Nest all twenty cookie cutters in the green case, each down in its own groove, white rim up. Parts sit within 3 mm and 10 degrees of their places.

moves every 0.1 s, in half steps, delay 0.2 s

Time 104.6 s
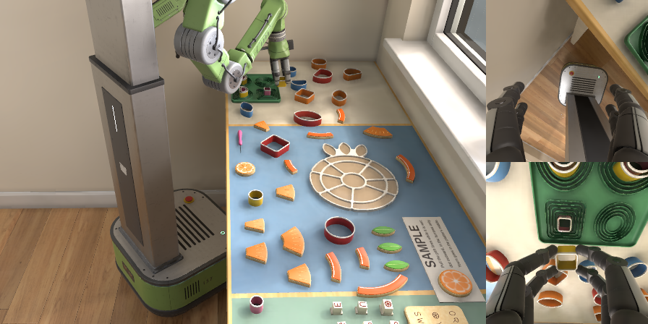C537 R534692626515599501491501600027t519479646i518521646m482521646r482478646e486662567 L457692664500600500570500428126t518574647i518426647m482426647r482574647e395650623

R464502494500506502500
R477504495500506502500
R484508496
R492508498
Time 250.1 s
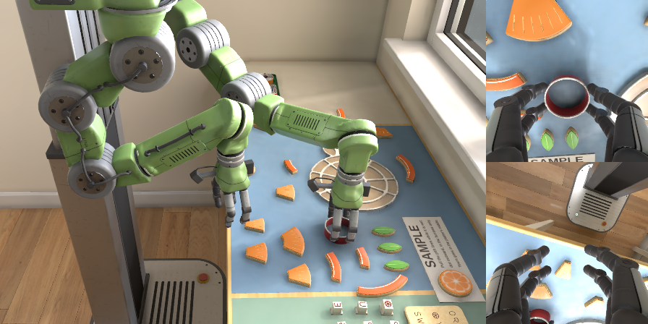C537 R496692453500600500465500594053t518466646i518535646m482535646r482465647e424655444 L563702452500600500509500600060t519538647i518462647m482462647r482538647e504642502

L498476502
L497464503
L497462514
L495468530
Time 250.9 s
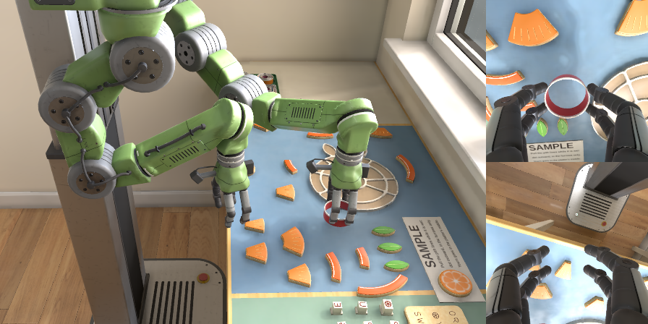C537 R496692453500600500465500594053t518466646i518535646m482535646r482465647e424655444 L561693462501600500509500600060t519538647i518462647m482462647r482538646e502648509

L485498626
L486500634502498502500
L485502638502496502500
L485502638
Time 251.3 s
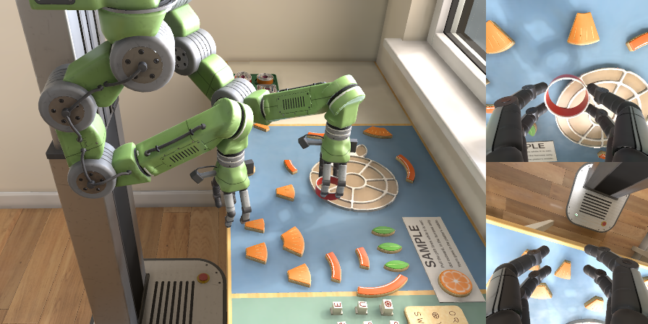C537 R496692453500600500465500594053t518466646i518535646m482535646r482465647e424655444 L559692487501600499508501600060t519538647i518462647m482462647r482538646e495657523

L484500640502498500500
L484500640
L484500640502498500500
L485502638
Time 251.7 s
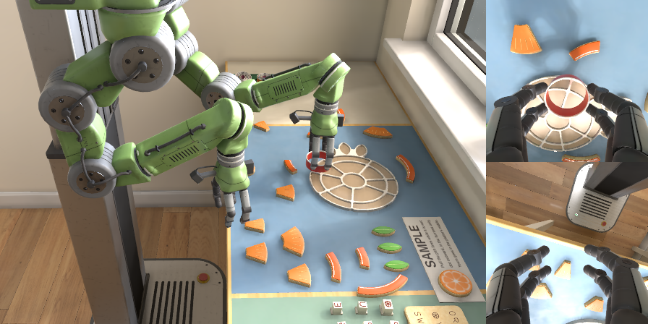C537 R496692453500600500465500594053t518466646i518535646m482535646r482465647e424655444 L556692516501600499506501600060t519538647i518462647m482462647r482538646e487658537

L483502638504498501500
L483500638504498501500
L483500638502498500500
L481500637502498500500
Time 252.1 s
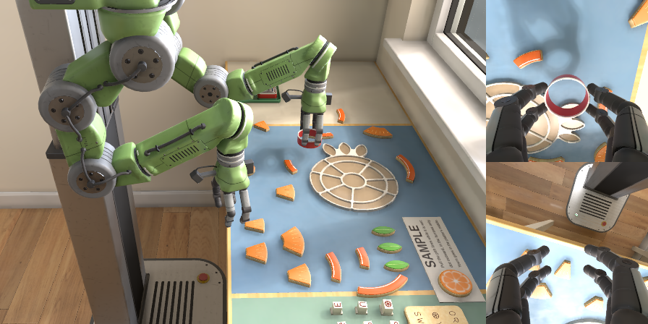C537 R496692453500600500465500594053t518466646i518535646m482535646r482465647e424655444 L552692544501600499505501600060t519538647i518462647m482462647r482538646e480658546

L475500638502498500500
L469502636502498500500
L467500634502498500500
L463500635
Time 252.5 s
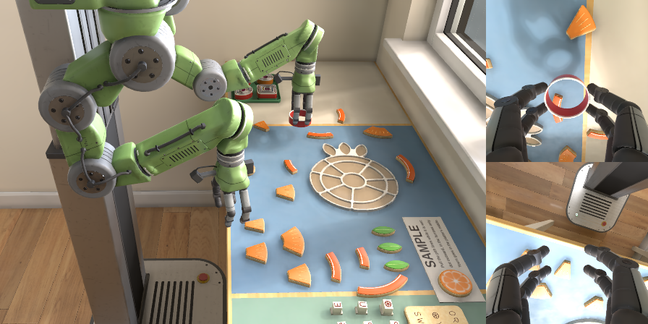C537 R496692453500600500465500594053t518466646i518535646m482535646r482465647e424655444 L547692572501600499503501600060t519538647i518462647m482462647r482538646e477657553

L461500635502498500500
L459500632
L459500632502496500500
L459498632
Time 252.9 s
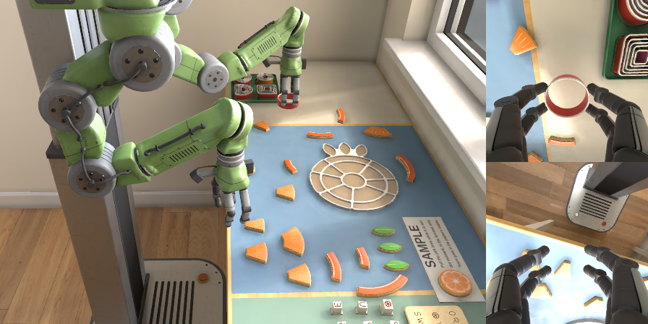C537 R496692453500600500465500594053t518466646i518535646m482535646r482465647e424655444 L539692600501600498502502600060t519538647i518462647m482462647r482538646e478655562

L461500626
L463500619504498501500
L465498607
L470498594502498500500
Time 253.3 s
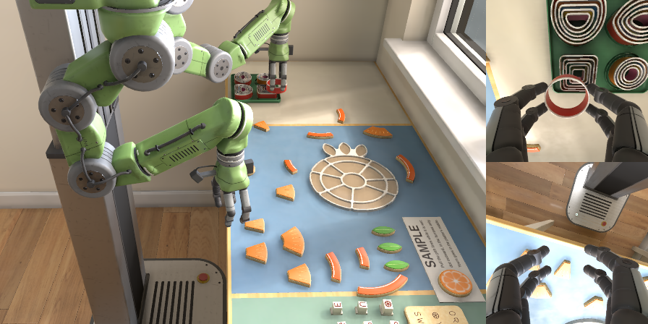C537 R496692453500600500465500594053t518466646i518535646m482535646r482465647e424655444 L531693626500600499500501600060t519538647i518462647m482462647r482538646e480652574

L474498578502498500500
L479498565
L485498548502498498500
L488498534
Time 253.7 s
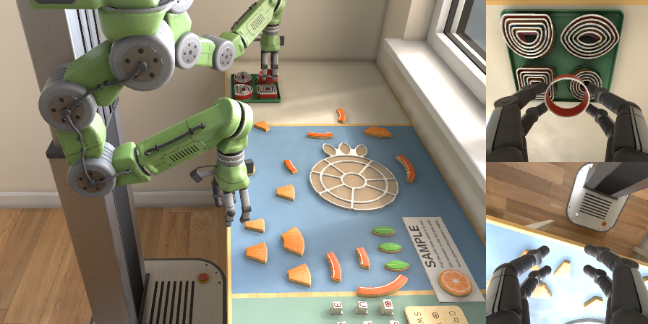C537 R496692453500600500465500594053t518466646i518535646m482535646r482465647e424655444 L526693643500600499499501600060t519538647i518462647m482462647r482538646e482649584

L491500521502498500500
L493502511
L497504505
L498502502
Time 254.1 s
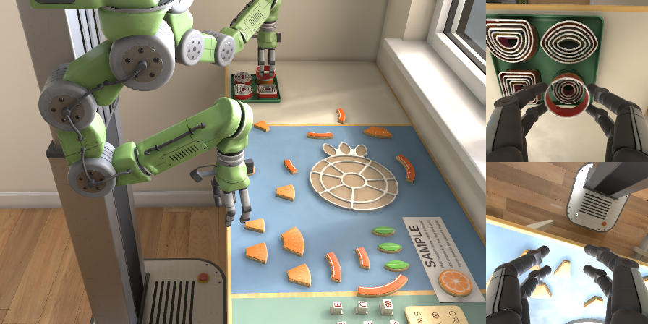C537 R496692453500600500465500594053t518466646i518535646m482535646r482465647e424655444 L524693649500600499498501600060t519538647i518462647m482462647r482538646e482648588

L498500500
hold
hold
hold
hold
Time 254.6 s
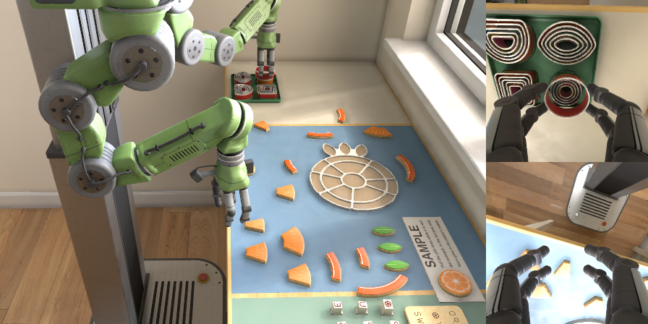C537 R496692453500600500465500594053t518466646i518535646m482535646r482465647e424655444 L524694650500600500497500600060t519538647i518462647m482462647r482538646e482648588

hold
hold
L499498496
L499498494
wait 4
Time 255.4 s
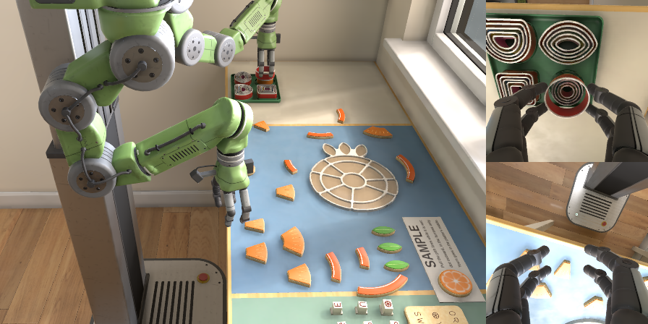C537 R496692453500600500465500594053t518466646i518535646m482535646r482465647e424655444 L524694649500600500498500600060t519538647i518462647m482462647r482538646e482649587

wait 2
L498506498
L498514500
L500520500
L500522500
L499520496
L498514498
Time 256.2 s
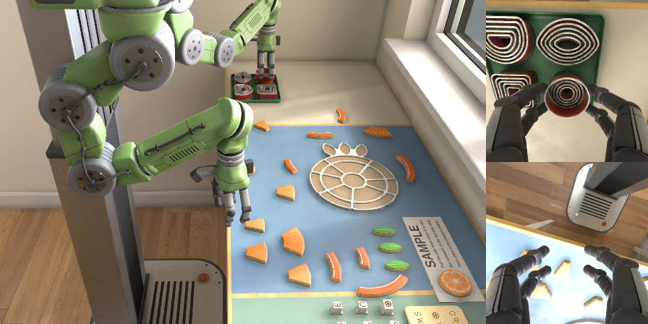C537 R496692453500600500465500594053t518466646i518535646m482535646r482465647e424655444 L525697649500600500497500600060t519538647i518462647m482462647r482538646e482650587

L498508498
L498504498
hold
hold
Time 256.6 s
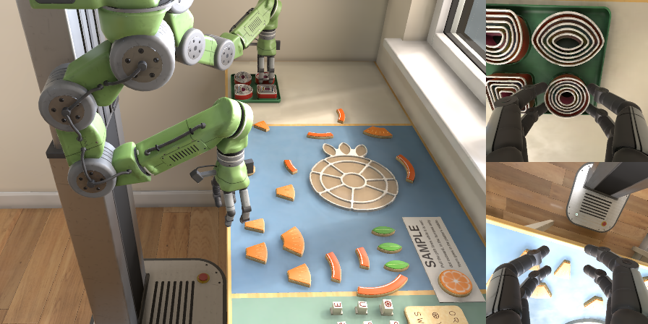C537 R496692453500600500465500594053t518466646i518535646m482535646r482465647e424655444 L525700649500600500498500600060t519538647i518462647m482462647r482538646e481651587

hold
L498500500t500499500i500502500m500502500r500498500
L498502500t500501500i500501500m500501500r500499500
Li500499500m500499500r500501500
Lt500502500i500498500m500498500r500502500
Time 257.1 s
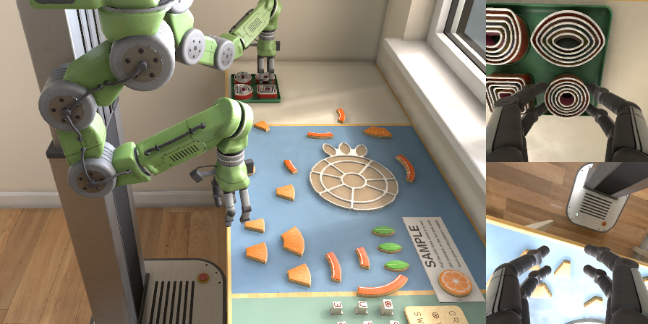C537 R496692453500600500465500594053t518466646i518535646m482535646r482465647e424655444 L524701649500600500498500600060t519538647i518462647m482462647r482539646e481651587

Lt500502500i500497500m500497500r500503500
L498494498t500503500i500497500m500497500r500503500
L498480498t500504500i500496500m500496500r500503500
L499462496
L503434486r500502500
